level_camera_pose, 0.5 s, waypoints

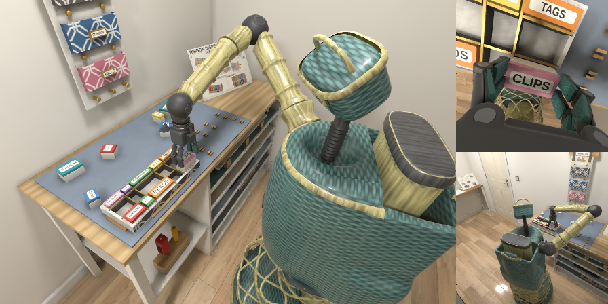R -150 674 742, 0 100 0, 50 0 86, 82. Base. Camera 768, 2 66 75, 100 -3 0
R462668436500600500550500586082 B500500500

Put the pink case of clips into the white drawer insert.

R463675436500600500550500586076
